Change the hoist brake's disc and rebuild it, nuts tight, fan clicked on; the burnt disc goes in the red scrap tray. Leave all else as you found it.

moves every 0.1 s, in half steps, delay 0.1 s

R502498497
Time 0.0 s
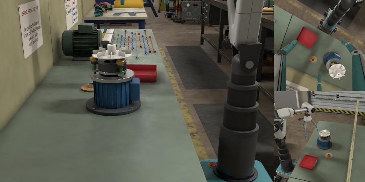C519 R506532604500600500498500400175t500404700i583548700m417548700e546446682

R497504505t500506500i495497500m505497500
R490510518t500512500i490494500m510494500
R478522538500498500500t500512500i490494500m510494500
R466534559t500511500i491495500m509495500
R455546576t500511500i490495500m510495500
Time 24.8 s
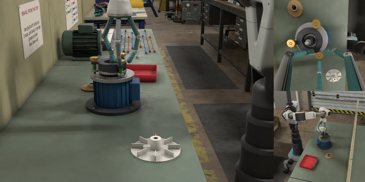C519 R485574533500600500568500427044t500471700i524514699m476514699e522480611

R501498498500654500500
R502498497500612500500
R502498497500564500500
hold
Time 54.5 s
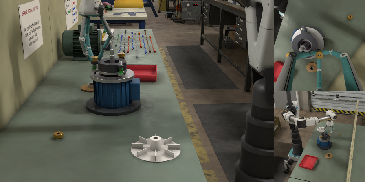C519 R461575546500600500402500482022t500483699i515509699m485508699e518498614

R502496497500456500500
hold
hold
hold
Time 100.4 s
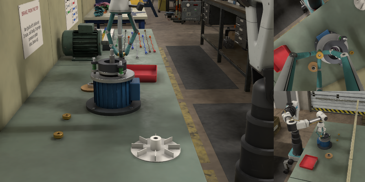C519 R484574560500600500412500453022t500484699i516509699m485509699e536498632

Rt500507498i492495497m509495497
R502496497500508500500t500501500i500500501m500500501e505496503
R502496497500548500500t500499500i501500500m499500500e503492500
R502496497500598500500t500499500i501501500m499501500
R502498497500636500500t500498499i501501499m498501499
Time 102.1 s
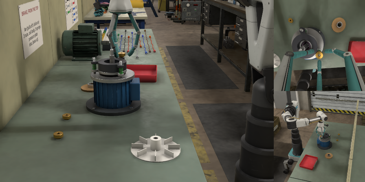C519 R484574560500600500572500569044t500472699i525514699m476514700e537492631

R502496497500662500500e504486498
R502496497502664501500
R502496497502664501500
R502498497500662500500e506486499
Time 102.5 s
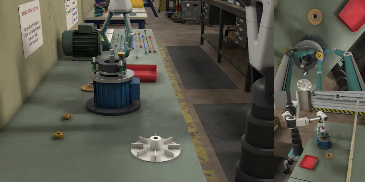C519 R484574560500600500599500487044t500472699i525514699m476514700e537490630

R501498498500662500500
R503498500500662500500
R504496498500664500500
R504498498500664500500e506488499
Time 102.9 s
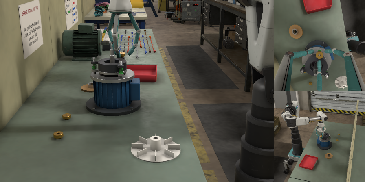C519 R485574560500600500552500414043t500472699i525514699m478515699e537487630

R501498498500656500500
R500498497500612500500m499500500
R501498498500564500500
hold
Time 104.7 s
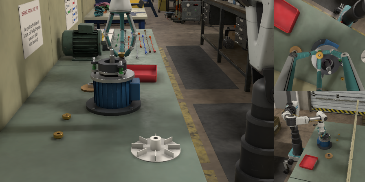C519 R484574560500600500513500401025t500482700i517510699m483509700e538486630

R502498497500340500500t500511497i491494497m512495496e501518508
R501498498500338500500t500516495i486491494m519491494
R502498497500338500500i484490493m519490493
R504496498502338501500e503518509
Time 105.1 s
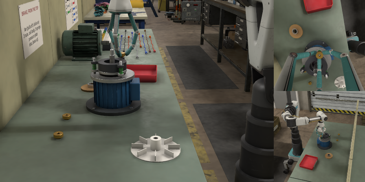C519 R484574560500600500584500446022t500484699i515509699m485509699e537489630

R504496498500336500500
R504496498500336500500i485490494m518490493e503514507
R504496498500336500500
R504496498502338501500
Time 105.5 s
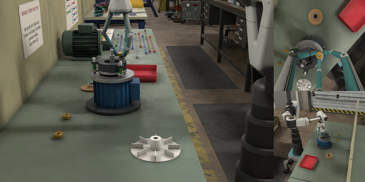C519 R484574560500600500595500532022t500483699i515509699m484508699e537491631

R503496500502338501500e503514507
R503496500500338500500
R503496500500336500500
R503496500500336500500e502512504
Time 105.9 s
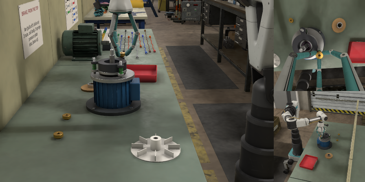C519 R484574560500600500534500594022t500483699i515509699m484508699e536494631

R503496500500336500500
R503496500500338500500
R503496500500338500500e502510504
R501496498500338500500
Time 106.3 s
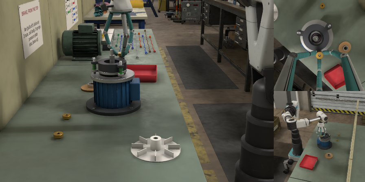C519 R484574560500600500447500585022t500483699i515509699m485508699e536495632

R501496498502336501500
R501496498502336501500m517489493e500510503
R501496498500336500500
R501496498500346500500
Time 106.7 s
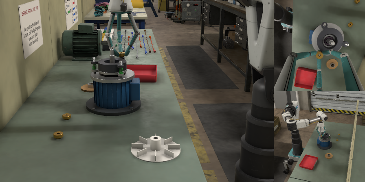C519 R484574560500600500401500512022t500483699i515509699m485508699e536497632

R501496498500388500500
R501496498500436500500
hold
Rt500510497i490492496m511493496
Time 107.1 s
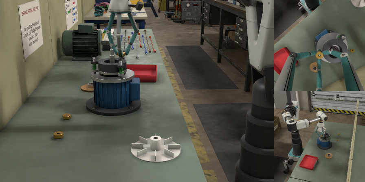C519 R484574560500600500411500455022t500483699i515509699m485508699e536498632

hold
hold
hold
Rt500505498i495496498m506496498
R501498498500506500500t500501500i499500500m500500501
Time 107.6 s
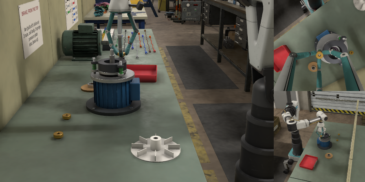C519 R484574560500600500412500453023t500483699i516509699m484508699e536498632

R501498498500548500500t500499500i501501500m499501500e507494505
R501498498500596500500t500499500i501501500m499501500
R502498497500636500500t500498500i501501500m498501500
R502498497500654500500t500498500i502501500m497501500e504492501
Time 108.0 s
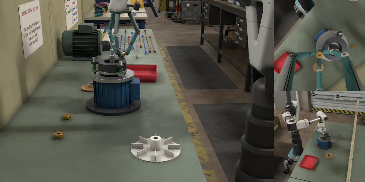C519 R484574560500600500400500491027t500480700i518510699m483510700e536497632

R502498497500660500500t500491500i507504500m493504500
R504496498502662501500i506504500
R504496498500662500500e508488503
R504498498500662500500t500499500m498501500
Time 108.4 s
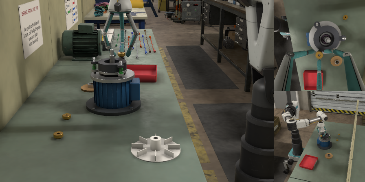C519 R484574560500600500430500572043t500471700i524514700m476513700e536495632

R501498498500664500500
R501498498502664501500
R501498498502664501500e504490501
R502498497502662501500
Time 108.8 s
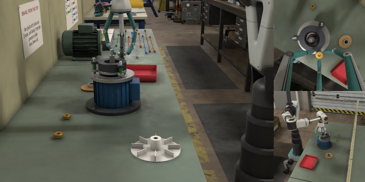C519 R484574560500600500513500599044t500471700i524514700m475514700e536494631

R502498497499662502500
R502496497499662502500e506488499
R503498500500664500500
R504496498500664500500
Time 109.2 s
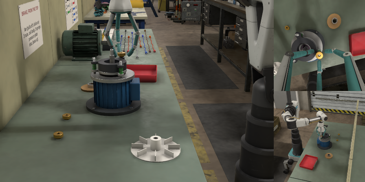C519 R484574560500600500585500552044t500471700i524514700m475514700e537491631

R502498497500662500500e504486498
R502498497500654500500
R501498498500612500500
R501496498500566500500
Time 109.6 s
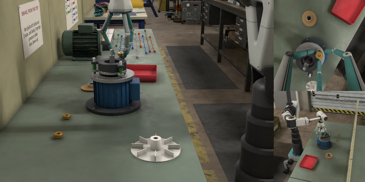C519 R484574560500600500596500472044t500471700i524514700m475514700e537489630

hold
hold
hold
hold
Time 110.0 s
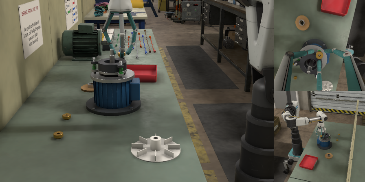C519 R484574560500600500592500460044t500471700i524514700m475514700e537489630

hold
Rt500506500i496497500m505498500
hold
Rt500506500i496497500m505497500
Rt500506500i495498500m505497500
Rt500506500i495498500m505497500
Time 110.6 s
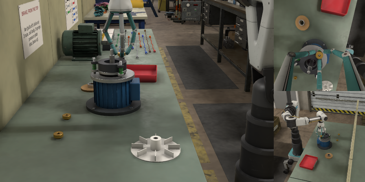C519 R484574560500600500592500461032t500478700i520511700m481511700e537489630

R502498497500490500500t500506500i495498500m505497500
R502498497500450500500t500501500i496497500m501500500
R504498498500402500500t500504498i496497498m505497498e502508504
R504498498502364501500t500510496i490494496m512493495
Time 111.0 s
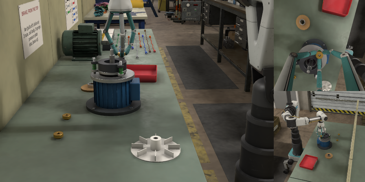C519 R484574560500600500596500473025t500482700i516510700m483510700e537490630

R502498497502346501500t500512496i488493495m514492495
R502498497500340500500m514493495
R503496500500338500500t500512496i487492495m515492495e503516507
R503496500500338500500t500514496i485491495m516491494
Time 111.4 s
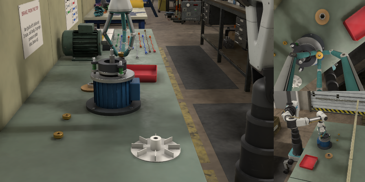C519 R484574560500600500585500553023t500483699i515509699m484509699e537492631

R504496498500336500500t500515495i484490494m518490493
R504496498500336500500e503516507
R503496500500336500500
R503496500500338500500i483491494e502510504
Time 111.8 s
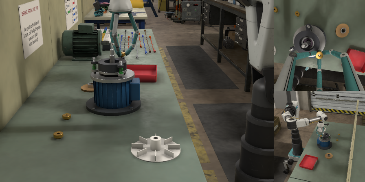C519 R484574560500600500511500599022t500483699i515508699m485509699e536494631

R503494500500338500500
R503494500500338500500
R503492500500336500500e502512504
R503492500500336500500e502512504
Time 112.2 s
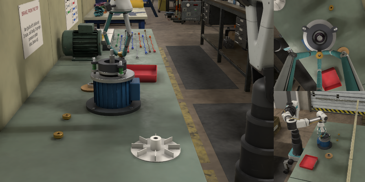C519 R484574560500600500430500571022t500483699i515509699m485509699e536496632

R501492498500336500500e504506505
R501492498500338500500t500514496i482491493m516488494
R501494498500346500500
R501496498500388500500
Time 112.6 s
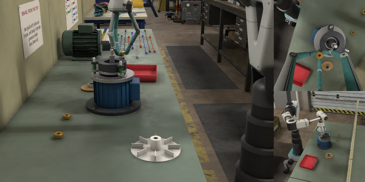C519 R484573560500600500401500489022t500483699i515509699m485509699e536497632

R501496498500434500500
hold
Rt500510498i488493496m512492496
hold
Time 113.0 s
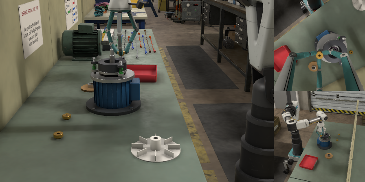C519 R484573560500600500412500452022t500483699i515509699m484509699e536498632

Rt500510497
hold
R502486497
R502468497502502501500
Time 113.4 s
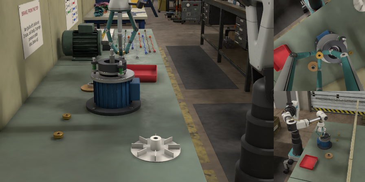C519 R484573560500600500412500452023t500483699i516509699m484509700e536498632

R496450488502510501500
R487436474500522500500e487466481
R468440451500534500500e464462460
R448452425500546500500i487492495m513490495
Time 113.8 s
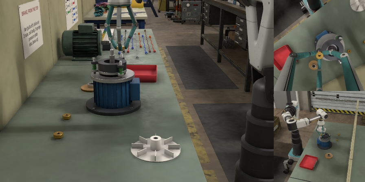C519 R483565558500600500409500458023t500483699i515509699m484509700e534493629

R434476403500552500500t500512496i485491494m515489494
R424498389500556500500t500513495i484491493m517488493
R422520385502558501500t500514495i483490493
R422536385500560503500m518488493e420500395
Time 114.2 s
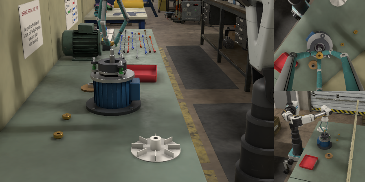C519 R472562543501600500401501485022t500483699i515509699m484509700e520489614

R424548386500560503500e427508395
R426558390499560502500e432516394
R428566394499558502500
R430574398499558502500
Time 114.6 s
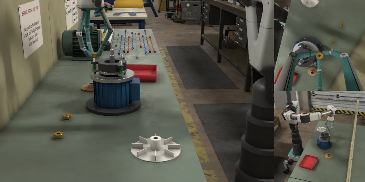C519 R460570526501600501402501518022t500484699i515509699m484509700e508491596

R434584403500558503500
R438592408500558503500
R444600417500558503500
R449608423499558504500
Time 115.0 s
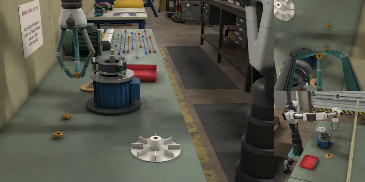C519 R449584510501600501413501549022t500484699i515509699m484509700e500499578

R457616436499558504500
R466622447498558503500
R476614464499550502500
R486598478499536502500
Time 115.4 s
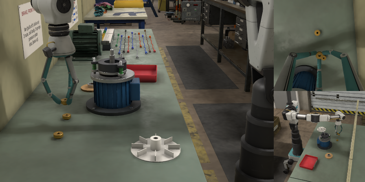C519 R442603500501600500433500574022t500484699i515509699m484509700e497511566

R495574489500522503500
R499550494
R502530497
hold
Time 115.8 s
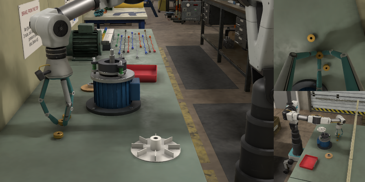C519 R440615498500600500443500582022t500484699i515509699m484509700e496517563

hold
hold
Rt500510497i488492495m514491494
Rt500503499i496497498m505497498
